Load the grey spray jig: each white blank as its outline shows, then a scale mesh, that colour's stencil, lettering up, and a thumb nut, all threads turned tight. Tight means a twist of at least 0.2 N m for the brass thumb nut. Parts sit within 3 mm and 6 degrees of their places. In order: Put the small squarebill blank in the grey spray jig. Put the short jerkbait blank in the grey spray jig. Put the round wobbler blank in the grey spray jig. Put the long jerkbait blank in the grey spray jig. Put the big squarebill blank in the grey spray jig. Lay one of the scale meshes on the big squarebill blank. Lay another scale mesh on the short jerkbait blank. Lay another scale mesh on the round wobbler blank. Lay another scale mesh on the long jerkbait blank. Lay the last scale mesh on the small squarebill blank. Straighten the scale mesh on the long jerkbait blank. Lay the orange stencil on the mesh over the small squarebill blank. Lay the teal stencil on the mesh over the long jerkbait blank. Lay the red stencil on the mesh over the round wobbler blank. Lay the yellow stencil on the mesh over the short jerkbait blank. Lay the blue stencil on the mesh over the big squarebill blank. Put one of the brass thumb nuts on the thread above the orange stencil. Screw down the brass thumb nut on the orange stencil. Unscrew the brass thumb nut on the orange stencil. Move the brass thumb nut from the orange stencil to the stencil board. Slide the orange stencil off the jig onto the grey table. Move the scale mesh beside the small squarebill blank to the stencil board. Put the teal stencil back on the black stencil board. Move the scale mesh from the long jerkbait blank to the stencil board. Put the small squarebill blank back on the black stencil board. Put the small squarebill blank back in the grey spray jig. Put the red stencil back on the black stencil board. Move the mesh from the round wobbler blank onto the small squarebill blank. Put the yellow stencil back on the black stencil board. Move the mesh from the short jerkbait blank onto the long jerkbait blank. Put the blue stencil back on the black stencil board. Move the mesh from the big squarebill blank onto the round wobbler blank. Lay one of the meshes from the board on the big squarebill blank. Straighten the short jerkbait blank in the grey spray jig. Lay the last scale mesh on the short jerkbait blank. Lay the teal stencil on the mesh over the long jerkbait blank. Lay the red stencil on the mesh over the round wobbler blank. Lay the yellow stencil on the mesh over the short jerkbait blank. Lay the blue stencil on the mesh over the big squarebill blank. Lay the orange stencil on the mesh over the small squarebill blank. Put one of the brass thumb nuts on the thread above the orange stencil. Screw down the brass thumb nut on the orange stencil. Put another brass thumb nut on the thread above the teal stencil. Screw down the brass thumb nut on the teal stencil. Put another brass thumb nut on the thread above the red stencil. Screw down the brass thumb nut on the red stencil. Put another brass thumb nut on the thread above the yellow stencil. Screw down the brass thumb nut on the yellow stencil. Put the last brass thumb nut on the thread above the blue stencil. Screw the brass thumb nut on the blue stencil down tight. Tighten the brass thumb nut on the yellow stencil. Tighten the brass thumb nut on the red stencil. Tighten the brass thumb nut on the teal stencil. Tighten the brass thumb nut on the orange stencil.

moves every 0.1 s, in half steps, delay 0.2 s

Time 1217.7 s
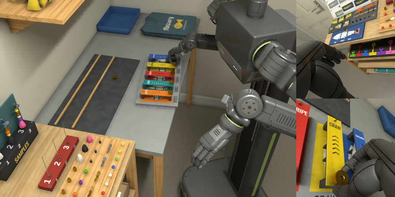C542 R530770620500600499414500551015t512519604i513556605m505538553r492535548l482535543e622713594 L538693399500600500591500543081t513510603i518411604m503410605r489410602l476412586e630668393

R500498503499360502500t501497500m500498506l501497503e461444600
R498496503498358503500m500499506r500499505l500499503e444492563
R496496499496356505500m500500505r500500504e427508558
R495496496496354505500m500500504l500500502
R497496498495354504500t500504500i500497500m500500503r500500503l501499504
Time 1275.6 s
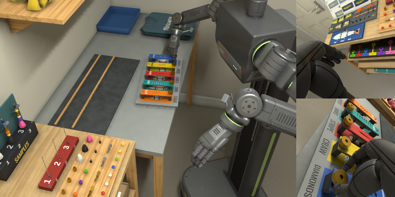C542 R533770639501600500445500416010t512522604i513554605m506537557r492533552l483533547e603697626 L538693400500600500591500543081t513510603i518411604m503410605r489410602l476412586e630668393

R500500500502612501500m500500498r500500498l500500498
R500500500502612501500
R500498500502610501500m500501498r499501498l500501498e552526429
R500498500500610503500
R500498500500610503500e513576391
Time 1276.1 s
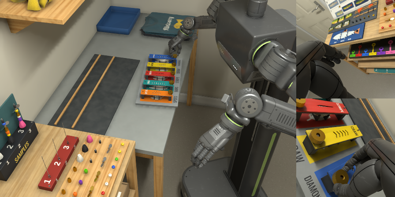C542 R533770639502600500402502482010t512523604i513554605m506537554r492533549l483533544e617704611 L538693400500600500591500543081t513510603i518411604m503410605r489410602l476412586e630668393

R499498502502608501500
R500498500502598501500t504513497r500501499l500501499
R500498500503580500500t503510497i502490497l500501500
R498500499502552501500t501504499i501497499l500500501
R499500502500522500500t500499500i500501500r500499501l500499500e492510487
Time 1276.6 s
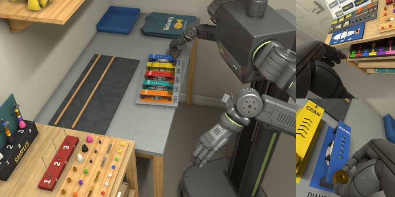C542 R533770639500600499416501555011t512522604i513554605m506538553r491535548l482535543e616721589 L538693400500600500591500543081t513510603i518411604m503410605r489410602l476412586e630668393

R497500500500486500500t500499500l500499500e522468541
R500500500501452498500t501499500i500502500
R500500500501418498500t501498500i500503500e537414604
R502500501498394499500t501495500i500506500m500500501r500500501l501500501e516428596
R502500501497380500500i500506500m500499505r500500503l500500501e489456576
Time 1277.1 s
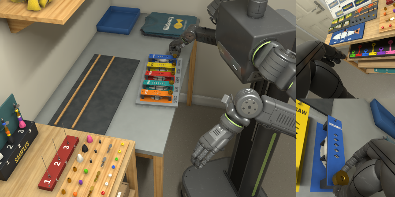C542 R533770639500600500416500554014t512520604i513556605m506538553r492534548l482534543e619715596 L538693400500600500591500543081t513510603i518411604m503410605r489410602l476412586e630668393

R499498502498374503500r500499503l500499504e465484561
R497496500499372504500m499500505r500500505
R496496499499372504500i500501500m499500505
R497496498498372503500
R498496499496370502500t501503500i500498500m500500503r500500502l501500503e416450594
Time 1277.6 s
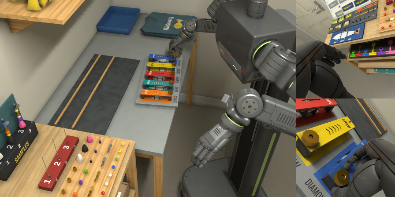C542 R533770639502600500405502469022t512515604i513562605m505537559r492533553l482533547e612708612 L538693400500600500591500542081t513510603i518411604m503410605r489410602l476412586e630668393

R497496500496370502500t501505500i500496500e407426603
R499496502499374502500r500500501e396406605
R500498500499390502500t500504500i500496500e400414583
R502498501498414499500t500503500i500496500e415434554
R503498500498464499500t500498500
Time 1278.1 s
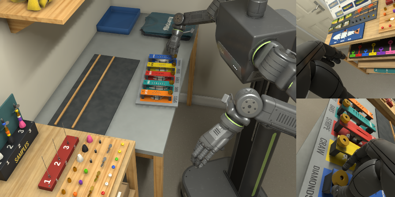C542 R533770639500600500469500405017t513519604i513559605m505537562r492533556l482533550e593693632 L538693400500600500591500542081t513510603i518411604m503410605r489410602l476412586e630668393

R501498498500516500500i500496500
R503498500500562500500t500505499i500497499
R502498501500590500500t501512498i501492498m500500497r500500498l500500498e579528464
R502498501500604500500t501517496i502488496e592554439
R500498500500608500500r500500497e596578414
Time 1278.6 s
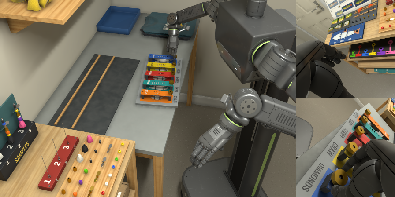C542 R533770639500600500473500404014t513520604i513555605m505537562r492534556l482533550e594691632 L537693400500600500591500543081t513510603i518411604m503410605r489410602l476412586e630668393

R500498500500610500500i501488496m500500497l501500498e589574406
R500498500500610500500t504513497r500500498
R500498500500612500500m500500497r500500498l501500498
R500500500502612501500m500500497r500500498l500500498
R500498500502610501500e549528427
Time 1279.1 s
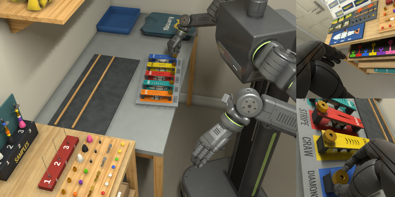C542 R533770639501600500413501451011t511522604i513554604m505537557r492533552l483533547e612703616 L538693400500600500591500543081t513510603i518411604m503410605r489410602l476412586e630668393

R500498500502610501500m500500498r500500498l500500498
R499498502502610501500e512578389
R499498502502608501500m500501498r500501498l500501498
R499498502502598501500
R500498500502582501500e463570408
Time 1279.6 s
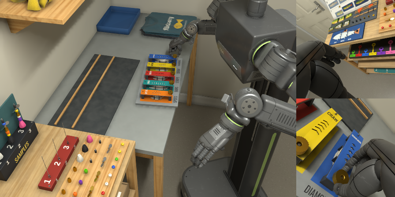C542 R533770639501600499404501529011t512522604i513554604m505537554r492533549l482533544e618714598 L538693400500600500591500543081t513510603i518411604m503410605r489410602l476412586e630668393

R500500500502552501500
Rr500501499l500501499
R499500502501510498500
hold
Rt504511497i502491498r499501499
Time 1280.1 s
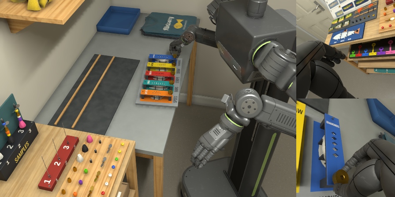C542 R533770639500600499426500568011t512522604i513554604m505538553r492535548l482534543e614723585 L538693400500600500591500542081t513510603i518411604m503410605r489410602l476412586e630668393

Rt503507498i501495499
R498498499499500502500t501503499i500497499
Rt500501500i499500500r501499500
R500500500499486502500t500499500i500501500
R499500502500462500500t500499500i500501500
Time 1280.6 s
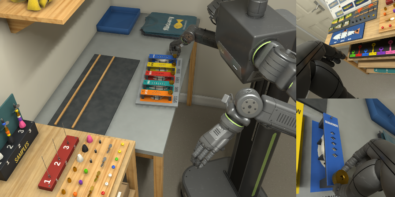C542 R533770639500600499427501568013t512521604i513555605m505538553r491535547l482535542e614723585 L538693400500600500591500543081t513510603i518411604m503410605r489410602l476412586e630668393

R499500502501432498500t500498500i500502500
R502502501500406500500t500498500i500502500e532416608
R502502501500388500500t500495500i500505500m500499503r499500503l500498502e509436593
R502500501499378502500i500505500m500500505r499499503l500498504e482462576
R499496502498374503500t500497500m500500505r499499506e461474573
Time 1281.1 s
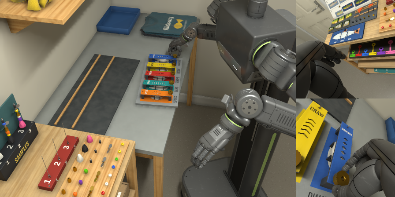C542 R533770639502600500403502524017t512518604i513558605m505538553r492535548l482534543e619712601 L538693400500600500591500543081t513510603i518411604m503410605r489410602l476412586e630668393

R496496499498372503500i500502500m500500505l500500505
R497496498498372503500i500501500m500499504
R498496499498372503500m500499504r500500502e425462589
R498496499498372503500t500505500i500496500r500500502l501500502e415438599
R500496500497372500500e401418604
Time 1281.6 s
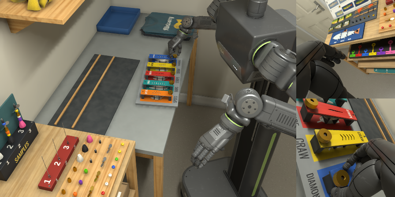C542 R533770639501600500423501437022t512515604i513562605m505536561r491533554l482533549e608706617 L538693400500600500591500542081t513510603i518411604m503410605r489410602l476412586e630668393

R502498501498382499500e398414591
R502498501498398499500t500499500i500497500e404424571
Ri500497500e434446543
R500498500500492500500i500497500
R501498498500542500500i500497500
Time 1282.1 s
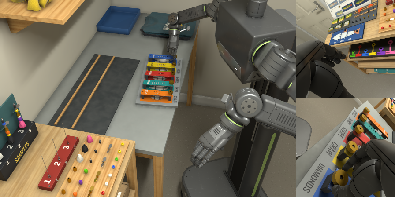C542 R533770639500600500491500400016t512518604i513558605m505536562r491534555l482533550e589690635 L537693400500600500591500543081t513510603i518411604m503410605r489410602l476412586e630668393

R502498501500578500500t501505500l500500499
R503498500500596500500t501502500i500499500l500500499e587540452
R502498501500604500500t501505500i500499500l500499500e596566427
R500500500500608500500t500502500i500498500l500500501e593586404
R500500500500610500500t501508498i501493498m500500499r500500499l500500499e581582396
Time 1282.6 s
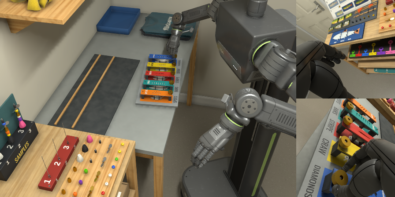C542 R533770639501600500444500417014t512519604i513556605m505536562r491533555l482533550e601695628 L538693400500600500591500543081t513510603i518411604m503410605r489410602l476412586e630668393

R500500500500610500500t501513496i502488496m500500497r500500497l501500498
R500500503502610501500t502514496i502487496l501500498
R500500503502608501500t503514496m500500497l501501498
R500498500502608501500m500500497r500500498l501500498
R500498500502608501500t502513497r500500498l500500498e521556407
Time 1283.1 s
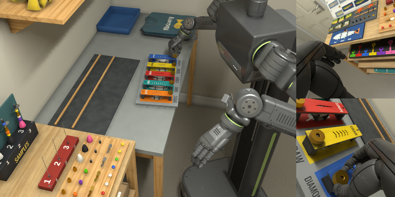C542 R533770639501600500401501483010t512522604i513554605m505536559r492533553l482533548e616706610 L538693400500600500591500543081t513510603i518411604m503410605r489410602l476412586e630668393

R499498502502608501500i501487496m500500497r500500498l500500498
R499500502502602501500
R499500502502590501500t503513497i502487496m500500497r500500498l500501498
R500500500500566500500t501507498i501494498m500500499r500500499l500500499
Rt500501500i500501500m500500501r500500501l500500501e479528465
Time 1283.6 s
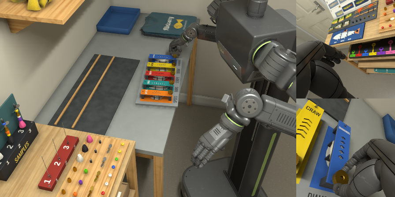C542 R533770639500600499417500556011t512522604i513553605m506536555r492533550l482533545e616721589 L538693400500600500591500543081t513510603i518411604m503410605r489410602l476412586e630668393

R499500502500502500500t500499500i500501500e510488517
R499500502500466500500t501499500i500502500e532454561
R500500500501432498500t501498500i500502500m500500501
R503502500500404497500t501498500i500503500e533410611
R503502500498388499500t500495500i500506500m500500503r500500502l500500501e507434595
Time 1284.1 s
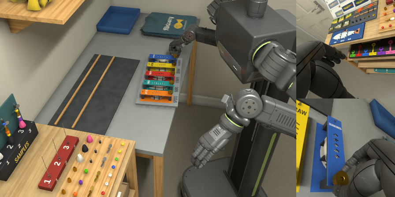C542 R532770639500600500416500553014t512519604i513556605m506536556r492533551l482533546e617718593 L538693400500600500591500543081t513510603i518411604m503410605r489410602l476412586e630668393

R500500500497378500500t501496500m500500504l501499502e480460577
R497498500498374503500i500504500m500500504l501499502
R497496500499372504500m500500503r500500502l501499502e445474579
R497496500498372503500i500502500
R497496500498372503500l500500501e421468584
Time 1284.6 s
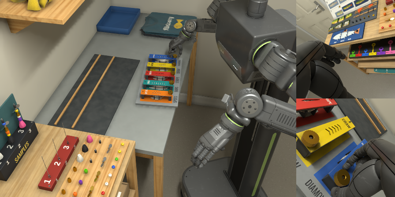C542 R533771639502600500405502470021t513515604i513562605m506536561r492533553l482532548e614707611 L538693400500600500591500542081t513510603i518411604m503410605r489410602l476412586e630668393

R497496500498372503500t500505500i500496500m500500501r500501501l500501501e413450592
R498496499499372502500i500494500r500501501e401422601
R500496500497380500500i500496500e399416590
R500496500498398499500t500504500i500497500e402422572
R500498500498438499500t500499500i500496500
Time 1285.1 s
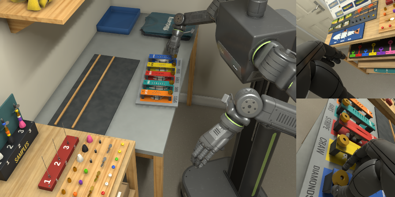C542 R533770639500600500467500405016t513519604i513559605m506536562r492534555l482533550e596696630 L538693400500600500591500542081t513510603i518411604m503410605r489410602l476412586e630668393

R500498500498490499500
R501498498500540500500t500501500i500501500
R503498500500578500500t500508499i500496499m500500499r500500499
R503498500500598500500t501514497i501490497m500500497r500500497l500500498e587538452
R502498501500606500500t502516496i502487496e594564425
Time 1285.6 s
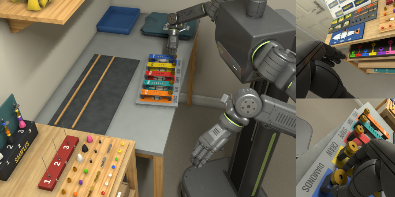C542 R532770639501600500472500404014t512520604i513556605m506536562r492534555l482533550e593691633 L537693400500600500591500542081t513510603i518411604m503410605r489410602l476412586e630668393

R500498500500608500500m500500497l501500498e592586401
R500498500502610501500t503515496i501488496m500500497r500500498l501500498e579586392
R500500500502610501500r500500498
R500500500502610501500m500500497r500500498l500500498e560544412
R500500500500610500500r500500498l500500498
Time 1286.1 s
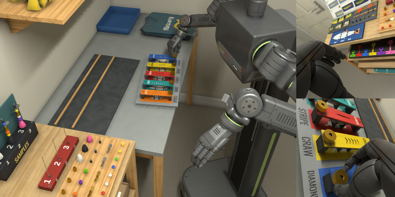C542 R533770639501600500412501452010t510522604i513554604m506536557r492534551l483533547e611705615 L538693400500600500591500543081t513510603i518411604m503410605r489410602l476412586e630668393

R500498500502610501500
R500498500502610501500t505514497m500500498r500500498l500500498
R499498502500610503500
R499498502500604503500
R500498500502590501500i502488497m500501499r500501499l500501499
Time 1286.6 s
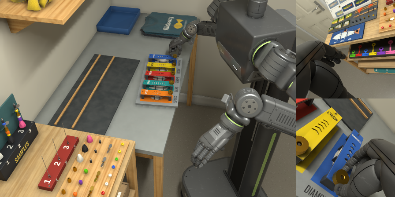C542 R533770639501600499405501530010t510523604i513554604m506536554r492534549l482533544e618715597 L538693400500600500591500543081t513510603i518411604m503410605r489410602l476412586e630668393

R498500499503566500500
R497500500503538500500
hold
R499500502500506500500t504514496i502488496m500501499r499501499l500501500
hold
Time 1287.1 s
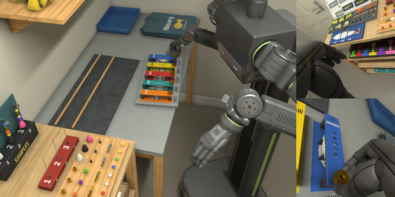C542 R533770639500600500427500568011t511523604i513554605m506537553r492535548l482534543e612725583 L538693400500600500591500542081t513510603i518411604m503410605r489410602l476412586e630668393

hold
Rt503509498i501493498
R497500500499496502500t501503499i500498499e513486519
R498500499499472502500t500499500i500501500e533458554
R498500499500444500500i500501500
R500500500500410500500t500499500i500502500e544408616
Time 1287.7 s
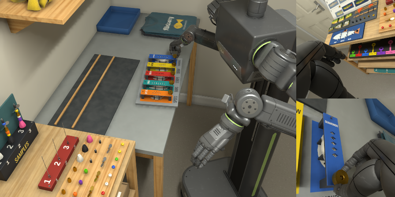C542 R533770639500600499426500567013t510521604i513554605m506538552r491535547l482535543e614723586 L538693400500600500591500543081t513510603i518411604m503410605r489410602l476412586e630668393

R502500501498386499500t500498500i500502500e520416614
R503500502498372499500t500495500i500506500m500499502r500500501l500499501e488448591
R499498502499366502500t501495500i500506501m500499505l500498502e461470580
R497496500498362503500t502497500r500499505l500499502
R496496499496360505500t502505500i500499500m499499508r500498508l501499506
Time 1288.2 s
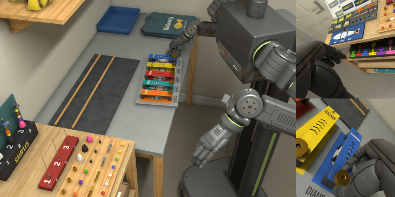C542 R533771639502600500400502501019t511517605i513559605m506538553r491535548l482534543e616710606 L538693400500600500591500543081t513510603i518411604m503410605r489410602l476412586e630668393

R498496499498362503500t501507500i500495500e417458596
R498496499498364503500r500500504e410436603
R500496500499380502500t500505500i500495500e409418600
R500496500497406500500t500502499i500498499e419430577
R500498500497458500500t500507498i501495498m500501499r500500499l500500499
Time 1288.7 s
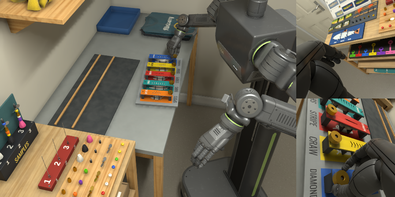C542 R533770639500600501446501416014t513520605i513558605m505536562r491534556l482533550e600699627 L538693400500600500591500542081t513510603i518411604m503410605r489410602l476412586e630668393

R498498499498508499500t500513497i501490497m500500497r500500497l500500498
R501498498500552500500
R501498498500580500500t500508498i500495499m500500497l501500498e565530456
R501498498500594500500t502507498i500497499m500500497r500500498l501501498e575554431
R500498500500598500500t504509498i501496499r500500498
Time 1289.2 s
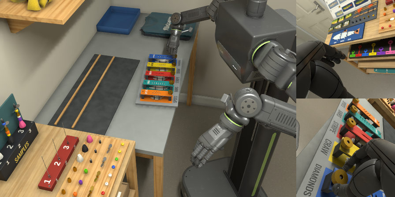C542 R533770639500600500455500411011t511521604i513554604m505536559r491534553l482533548e600696628 L537693400500600500591500542081t513510603i518411604m503410605r489410602l476412586e630668393

R500500500500600500500t505511498i501494499m500500497r500500498l500500498
R500498500500600500500t505512497i501492498r500500498l500500498
R501498498502600501500t505514497i501491498m500500498r500500498
R501498498502600501500t505515496i501489497m500500498r500500498l500500498
R500498497502600501500r500501498l500501498
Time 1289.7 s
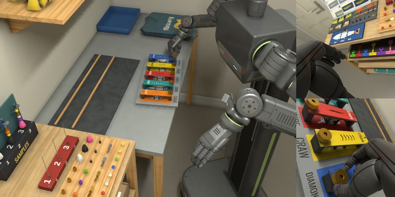C542 R533770639501600499407501463011t511522604i513555605m505537555r492534551l482534545e614702615 L538693400500600500591500543081t513510603i518411604m503410605r489410602l476412586e630668393

R498498499502600501500m500501498e524554416
R498498499502600501500t504513496r500501499
R497500500502598501500
R497500500502588501500
R499500502502572501500t502510498i501492498r500501499
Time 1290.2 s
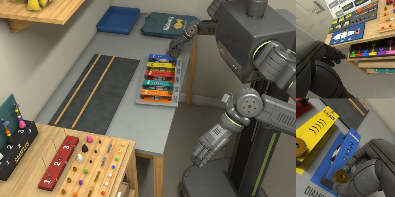C542 R533770639501600499406501534011t513523604i513555605m505537553r492535548l482535543e619714598 L538693400500600500591500543081t513510603i518411604m503410605r489410602l476412586e630668393

R499500502500548500500t501504499i500497499r500500499
R499500502499520502500t501500500i500501500r500499500
R499500502500482500500t500499500i500502500r500499501
R499500502501446498500t500498500i500502500
R500500500501410498500t500498500i500503500e536414606
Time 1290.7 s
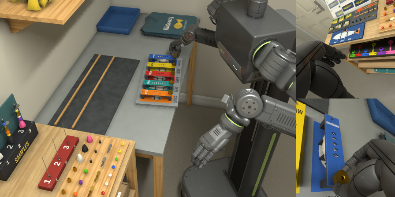C542 R533770639500600499425500567013t513521604i513556605m505537553r492534548l482535543e615722588 L538693400500600500591500543081t513510603i518411604m503410605r489410602l476412586e630668393

R503502500498386499500t500495500i500505500m500500502r500500501l500500501e518420607
R502500501499372502500t500495500i500505500m500499505r500500503l501498502e486452587
R499498502498366503500t500497500m500500505r500499503l500499504e460474578
R497496500498362503500i500503501m500500505r500499503l500499503
R496496499498362503500t500504500i500499501m500500506r500500505l500500505
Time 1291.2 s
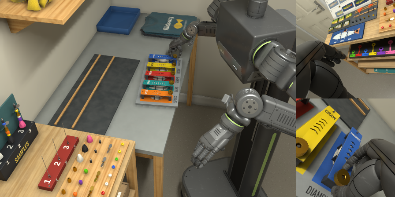C542 R533771639502600500400502501021t513516604i513561605m505537556r492534550l482534544e616709607 L538693400500600500591500543081t513510603i518411604m503410605r489410602l476412586e630668393

R498496499498362503500t500506500i500496500e417460593
R498496499498364503500i500494500e407434603
R500496500497380500500t500504500i500494500l500500501e409420597
R500498500497406500500t500499500i500495500e419428577
R500498500498458499500t499504499i500497499
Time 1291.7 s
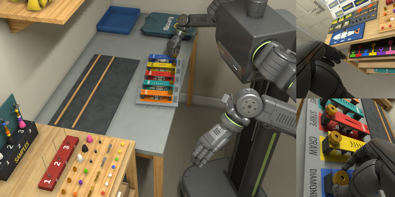C542 R533770639500600500446500416016t513520605i513558605m505537562r492534555l482533550e599699627 L538693400500600500591500542081t513510603i518411604m503410605r489410602l476412586e630668393

R500498500500508500500t500509498i501493498m500500498r500500498l500500498
R503498500501552498500t501514496i502489496m500500497
R503498500500580500500t501512497r500500497l501500498e565526459
R503498500500594500500t502515496i501488496m500500497l501501498e576556430
R503498500500598500500t504515497m500500497r500500498e576562417
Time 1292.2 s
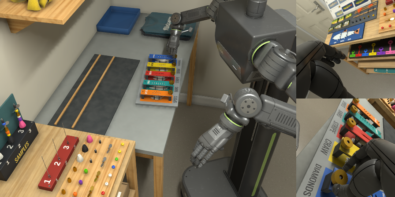C542 R532770639501600500455500411011t511522604i514554605m505537560r492534554l482533548e600695629 L537693400500600500591500543081t513510603i518411604m503410605r489410602l476412586e630668393

R501498498500600500500t505514497r500500498l500500498
R501498498500600500500t506514497m500500497r500500498l500500498
R501500498502600501500r500500498
R501498498502600501500
R501498498502600501500t506514496m500500498r500500498l500500498
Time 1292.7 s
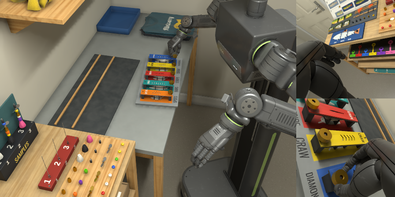C542 R533770639501600500407501462011t510522604i513554604m505537556r492534551l482534545e614704614 L538693400500600500591500543081t513510603i518411604m503410605r489410602l476412586e630668393

R500498497500600503500
R498498499500600503500
R498498499502598501500m500501498r499501499l500501499e482594383
R498498499500588500500
R497500498500574500500e463568416
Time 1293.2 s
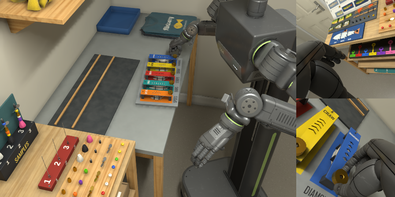C542 R533770640500600499406501533010t511523604i513554605m505537554r492534549l482534543e619714597 L538693400500600500591500543081t513510603i518411604m503410605r489410602l476412586e630668393

R497500498500548500500
Rt506514496r500501499
hold
hold
hold
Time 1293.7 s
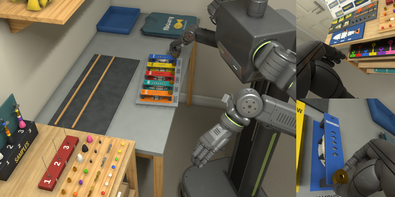C542 R533770640500600499426501568011t511523604i513554605m505538552r491535547l482535543e614723586 L538693400500600500591500542081t513510603i518411604m503410605r489410602l476412586e630668392

hold
R498500499
hold
hold
hold
Rt503508498i501493498
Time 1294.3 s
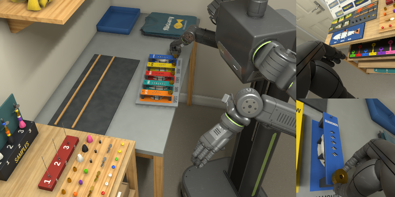C542 R533770640500600499427501568011t512523604i513554605m505538552r491535547l482535543e614723586 L538693400500600500591500543081t513510603i518411604m503410605r489410602l476412586e630668393

R494498498499496502500t500501500i500499500
R494498498500474500500t500499500i500501500
R497498498501444498500t500499500i500501500
R498500499501410498500t501499500i500502500e538412610
R501502498500386500500t501498500i500503500e518416610
R502500501497372500500t501495500i500505500m500499503r500500501l500500501e488450588
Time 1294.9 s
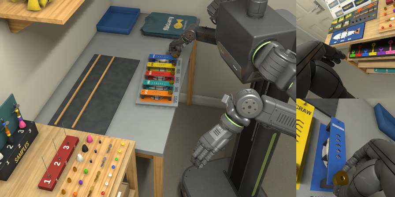C542 R532770639501600500411501545015t511520604i513556605m505538552r491535547l482535543e618716596 L538693399500600500591500543081t513510603i518411604m503410605r489410602l476412586e630668393

R500498503498366503500i500505500m500499506r500499503l500499503e460472578
R497496500498364503500t501497500i500505501m500499507l501498504
R496496499498362503500t501505500i500499501m500500507r500499507l501498506
R497496498498362503500i500496500m500500505e414462593
R498496499498364503500t500506500i500494500l500500503e407436603
